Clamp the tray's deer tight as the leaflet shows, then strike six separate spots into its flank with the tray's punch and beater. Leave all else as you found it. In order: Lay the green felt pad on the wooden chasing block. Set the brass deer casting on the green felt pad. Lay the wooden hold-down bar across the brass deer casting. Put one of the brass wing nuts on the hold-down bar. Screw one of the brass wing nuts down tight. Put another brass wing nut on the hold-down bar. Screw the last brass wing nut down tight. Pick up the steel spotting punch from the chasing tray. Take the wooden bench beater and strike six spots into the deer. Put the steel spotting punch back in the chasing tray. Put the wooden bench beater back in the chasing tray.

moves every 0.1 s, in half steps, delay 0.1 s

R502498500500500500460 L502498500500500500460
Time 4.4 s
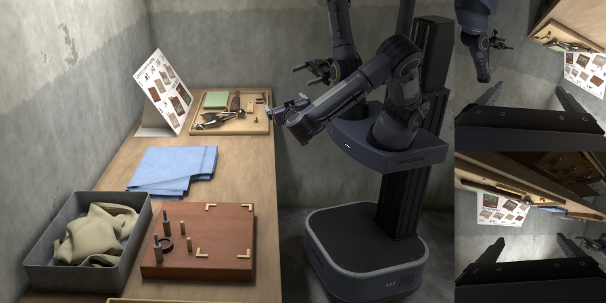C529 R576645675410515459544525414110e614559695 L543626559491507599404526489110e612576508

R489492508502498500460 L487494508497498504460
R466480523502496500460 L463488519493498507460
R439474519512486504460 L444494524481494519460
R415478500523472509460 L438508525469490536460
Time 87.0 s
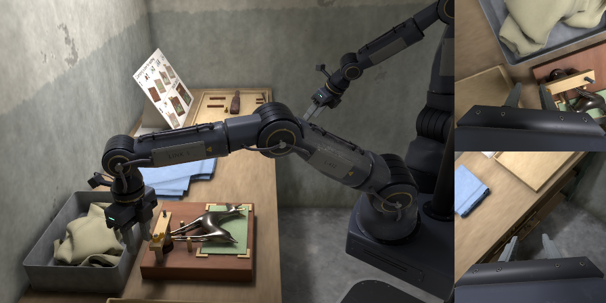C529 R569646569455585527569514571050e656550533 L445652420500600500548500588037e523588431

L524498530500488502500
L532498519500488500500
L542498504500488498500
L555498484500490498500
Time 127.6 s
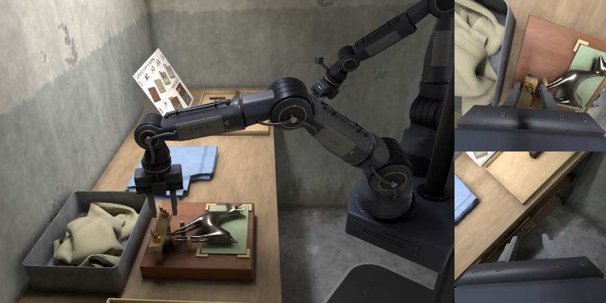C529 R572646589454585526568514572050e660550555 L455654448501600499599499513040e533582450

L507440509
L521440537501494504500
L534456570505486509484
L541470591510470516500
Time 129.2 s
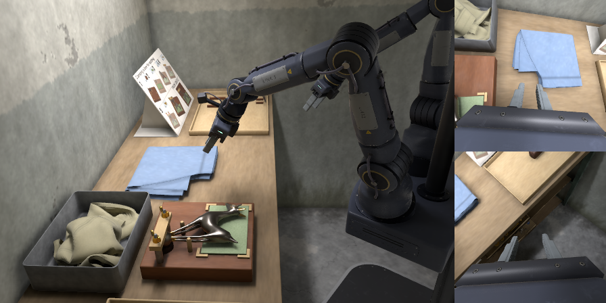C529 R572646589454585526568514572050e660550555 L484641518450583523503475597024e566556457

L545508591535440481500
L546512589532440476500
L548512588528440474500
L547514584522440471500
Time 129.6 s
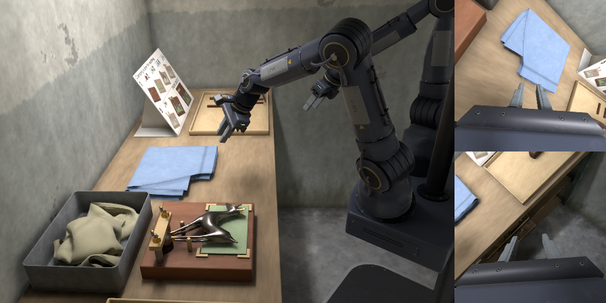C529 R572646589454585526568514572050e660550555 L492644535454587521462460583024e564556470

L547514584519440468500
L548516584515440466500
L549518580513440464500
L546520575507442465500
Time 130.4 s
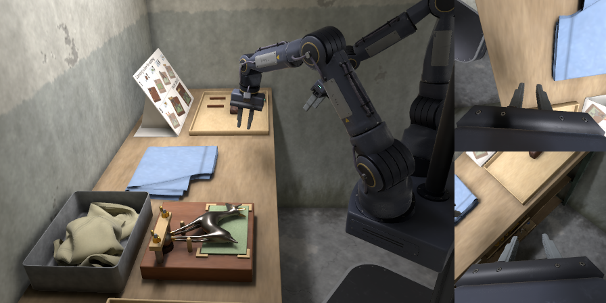C529 R572646589454585526568514572050e660550555 L513653570491600503401491512024e559570506

L543546577495468481500
L532548555497484492500
L518542531500494498500
L506524513
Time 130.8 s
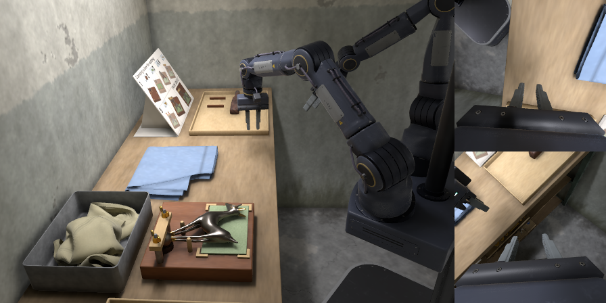C529 R572646589454585526568515572050e660550555 L519663582500600499400500496024e558581519

hold
L500498498
hold
hold
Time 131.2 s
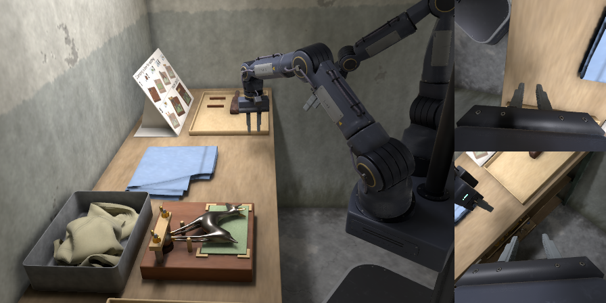C529 R572646589454585526568515572050e660550555 L519664583500600500400500496024e558581519

hold
L501498496
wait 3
B501498500
B504493500
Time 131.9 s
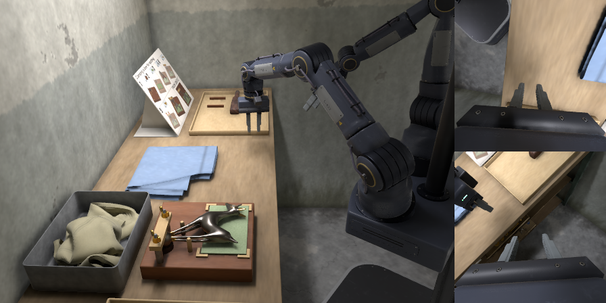C529 R572646589454585526568515572050e660550556 L519664583500600500400500496024e558581519

B509486500
B513478500
B517471500
B521465500
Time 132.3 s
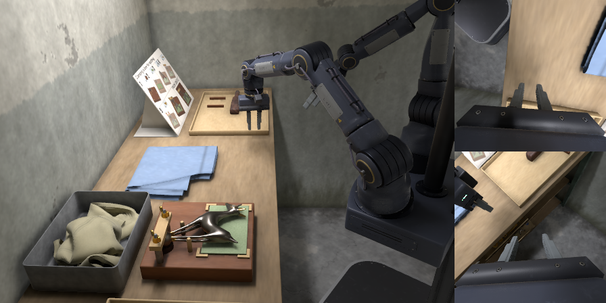C529 R573646597454585526568514572050e662550565 L520664591500600500400500496024e560581529

B524460500
B527454500
B530450499
B533446499
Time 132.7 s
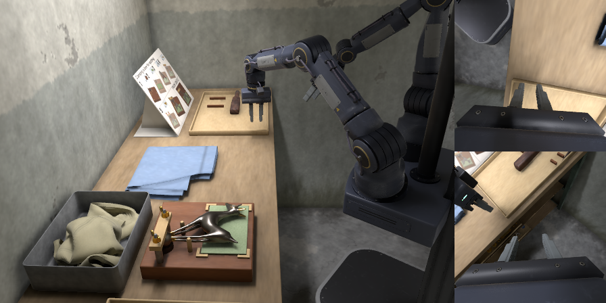C529 R577646618454585526568514572050e665550588 L524664611500600500400500496024e564581551

B534443500
B535440500
B536439499
B537439499
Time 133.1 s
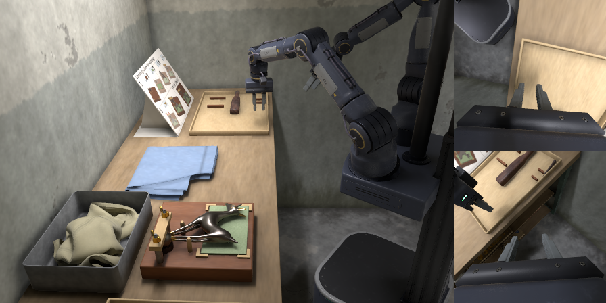C529 R582646647454585526568514572050e671550617 L529664640500600500400500497024e569581580

B537439500
B535441500
B534442500
B532446499
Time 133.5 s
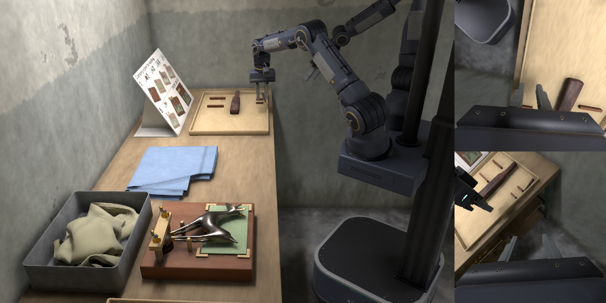C529 R587646677454585526568515572050e676550646 L535664671500600500400500497024e574581610

B531449500
B528453500
B524459500
B521464500
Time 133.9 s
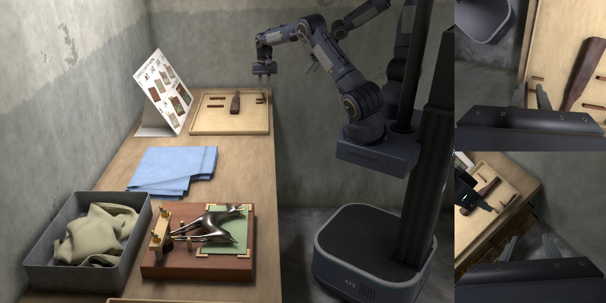C529 R592646702454585526568515572050e680550670 L539664695500600500400500497024e578581633

B518471500
B514478499
B509484499
B505492500
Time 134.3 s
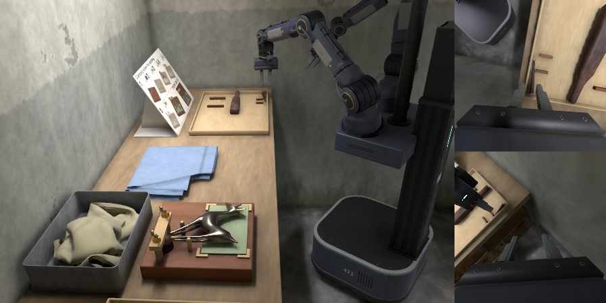C529 R594646715454585526568515572050e682550681 L541664709500600500400500497024e580581645

hold
hold
hold
hold
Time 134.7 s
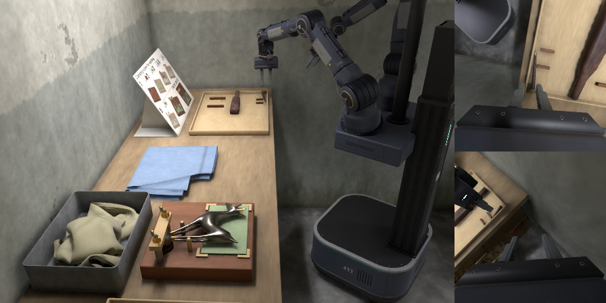C529 R594646716454585526568514572050e682550682 L541664710500600500400500497024e580581646

hold
hold
hold
L496516501500498500476
L493534507
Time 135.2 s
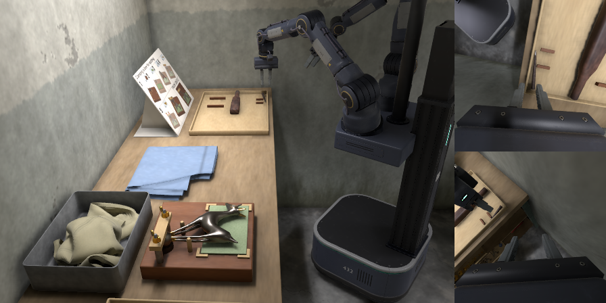C529 R594646717454585526568515572050e682550682 L541664710500600500400500497024e580582647

L493544507500498500500
L493544505
L495540503502498500500
L498534502502496500500
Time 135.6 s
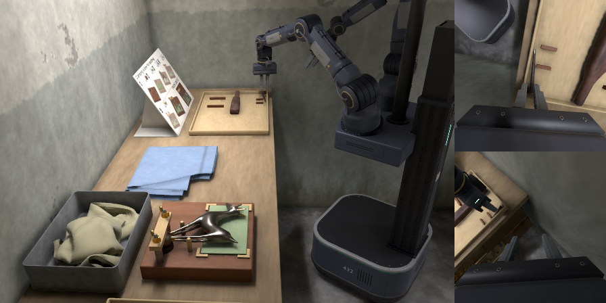C529 R594646717454585526568515572050e682550682 L539674712500600500400500495000e578587650

L502524500
L500512498500500500500
L498502498
L496502497
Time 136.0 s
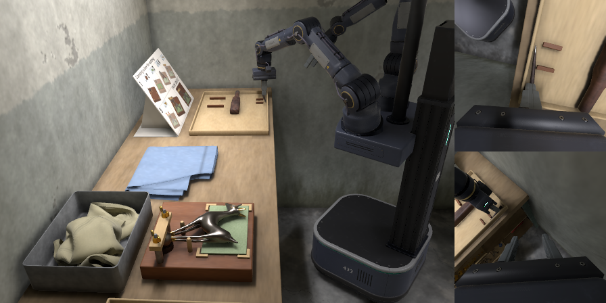C529 R594646717454585526568515572050e682550682 L539678712500600500400500494000e577588651

L492502497
L490502497
L490502497
L492502497
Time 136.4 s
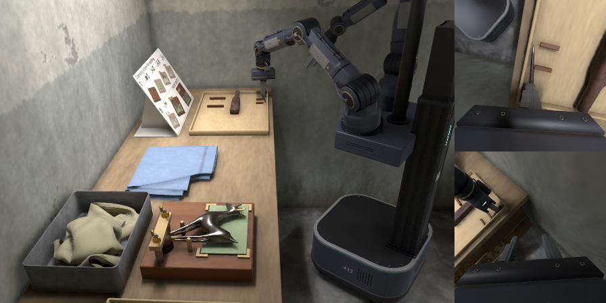C529 R594646717454585526568515572050e682550682 L538678712500600500400500494000e576589651

L492502497
L494502497
L496502497
L498500498
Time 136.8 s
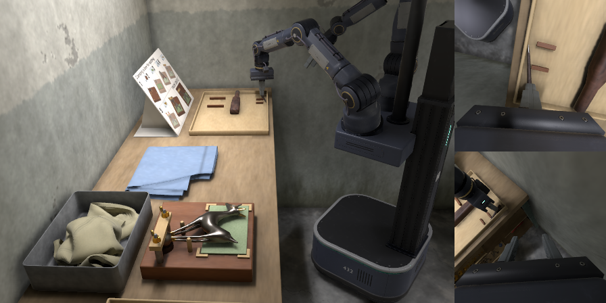C529 R594646717454585526568515572050e682550682 L537678712500600500400500494000e576590651

L498496498
L498488498500500500524
L502472498
L506458499
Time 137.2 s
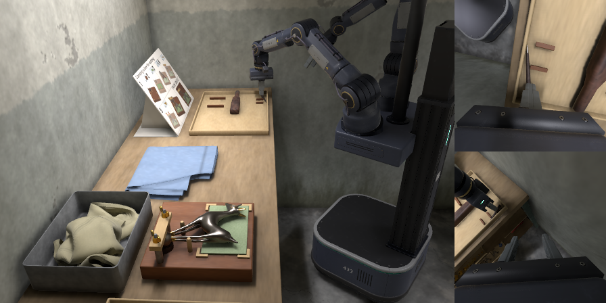C529 R594646717454585526568515572050e682550682 L536677712500600500400500494000e576589650

L506454499
L504460499
L502478498
L502492498
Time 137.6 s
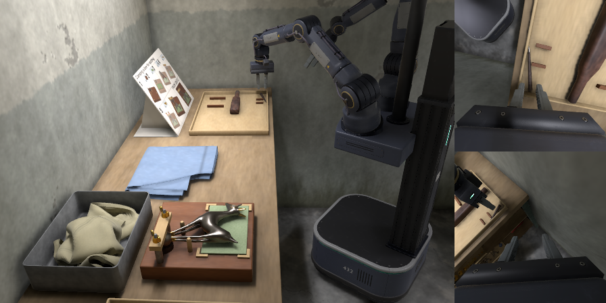C529 R594646717454585526568515572050e682550682 L537668712500600500400500494024e577586649

hold
hold
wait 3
L500526498500488502494
L498554498500476502500
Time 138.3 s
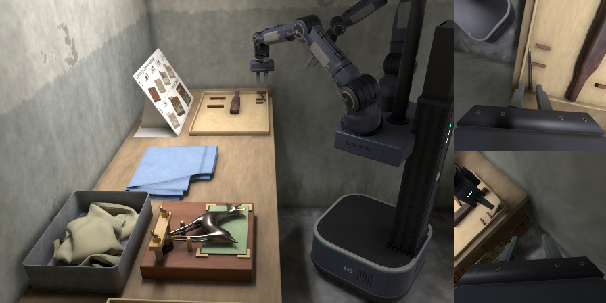C529 R594646716454585526568515572050e682550682 L537670712500600500400500491024e577586649

L500562498500482500500
L498550498
L500528498
hold
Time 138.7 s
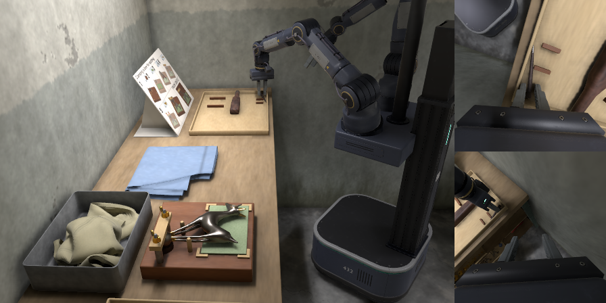C529 R594646717454585526568515572050e682550682 L537680712500600500401500483018e576590652

L502498498
L502498498500500500482
hold
hold
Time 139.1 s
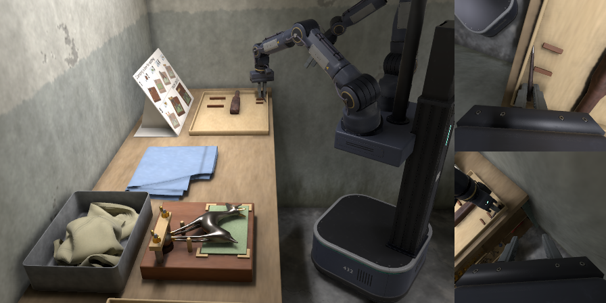C529 R594646717454585526568515572050e682550682 L537681712500600500401500483010e576590652

hold
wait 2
R501478494 L500470498
R500460486 L500440498502502500500
R501460462 L498420500513514496500
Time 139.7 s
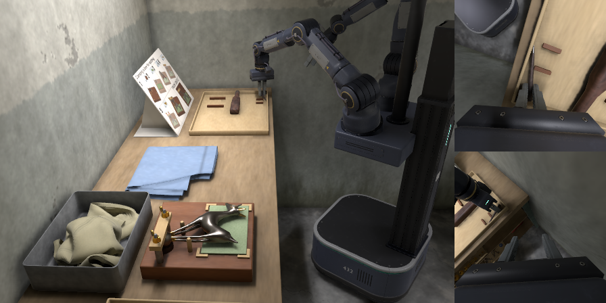C529 R594642715454585526568515572050e685550682 L537675712500600501401500483010e577588650

R499472435 L500418502524528489500
R497488411 L496422499532540486500
R495496396502500500500 L494426499540546488500
R497508409 L488430496544546490500
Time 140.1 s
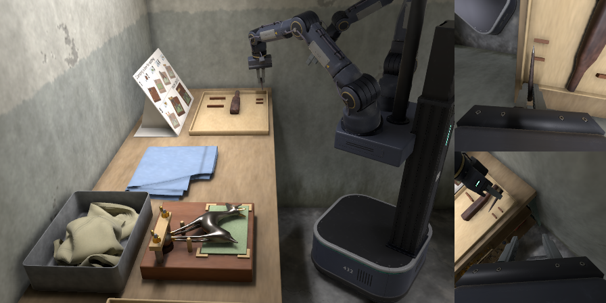C529 R593638698454585527568514572050e688550678 L536658712511597521401509511010e572580637

R498518427 L485428494546546492500
R500530460 L483434493543544496500
R502536484 L481442491541538498500
R503524496 L476450486531526498500
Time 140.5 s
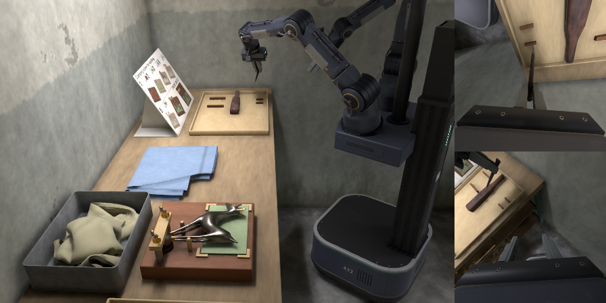C529 R593644688454585527568514572050e684549671 L532644711525586545410503544010e563578623

L474466482516512500500
L484496488506504501500
L497520495
L502522500
